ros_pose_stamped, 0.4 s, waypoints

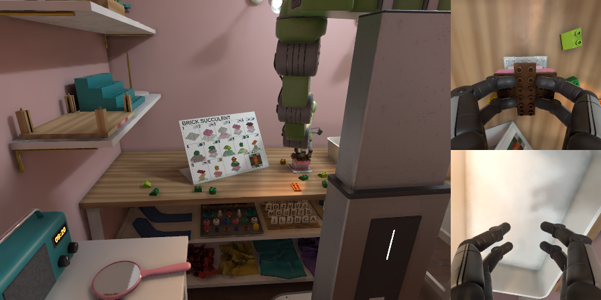R 519 -453 172, 0 0 -100, 97 25 0, 46, tips 18 -31 146, 18 31 147, -18 31 146, -18 -31 147. L 503 -27 72, 0 -2 -100, -100 6 0, 26, tips 18 21 130, 18 -21 130, -18 -21 130, -18 22 130. Base. Camera -703 492 562, 93 -10 -34, -11 -99 0
right_pose: {position: {x: 0.5194, y: -0.4526, z: 0.1717}, orientation: {x: -0.613, y: -0.790, z: 0.002, w: 0.001}}
right_gripper: {position: 0.0464}
right_thumb: {thumb_x: 0.0184, thumb_y: -0.0313, thumb_z: 0.1465}
right_index: {index_x: 0.0184, index_y: 0.0311, index_z: 0.1466}
right_middle: {middle_x: -0.0184, middle_y: 0.0314, middle_z: 0.1465}
right_ring: {ring_x: -0.0184, ring_y: -0.0309, ring_z: 0.1466}
left_pose: {position: {x: 0.5026, y: -0.0273, z: 0.0715}, orientation: {x: 0.687, y: -0.727, z: 0.008, w: 0.008}}
left_gripper: {position: 0.0262}
left_thumb: {thumb_x: 0.0184, thumb_y: 0.0209, thumb_z: 0.1298}
left_index: {index_x: 0.0184, index_y: -0.0213, index_z: 0.1298}
left_middle: {middle_x: -0.0184, middle_y: -0.0213, middle_z: 0.1296}
left_ring: {ring_x: -0.0184, ring_y: 0.0222, ring_z: 0.1298}
base: {forward: 0.0000, left: 0.0000, turn_left: 0.000}

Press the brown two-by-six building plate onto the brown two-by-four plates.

right_pose: {position: {x: 0.5193, y: -0.4523, z: 0.1718}, orientation: {x: -0.613, y: -0.790, z: 0.002, w: 0.001}}
right_gripper: {position: 0.0463}
right_thumb: {thumb_x: 0.0184, thumb_y: -0.0309, thumb_z: 0.1460}
right_index: {index_x: 0.0184, index_y: 0.0314, index_z: 0.1467}
right_middle: {middle_x: -0.0184, middle_y: 0.0317, middle_z: 0.1465}
right_ring: {ring_x: -0.0184, ring_y: -0.0312, ring_z: 0.1467}
left_pose: {position: {x: 0.5026, y: -0.0273, z: 0.0789}, orientation: {x: 0.687, y: -0.726, z: 0.008, w: 0.009}}
left_gripper: {position: 0.0249}
left_thumb: {thumb_x: 0.0184, thumb_y: 0.0201, thumb_z: 0.1299}
left_index: {index_x: 0.0184, index_y: -0.0200, index_z: 0.1303}
left_middle: {middle_x: -0.0184, middle_y: -0.0208, middle_z: 0.1304}
left_ring: {ring_x: -0.0184, ring_y: 0.0216, ring_z: 0.1307}
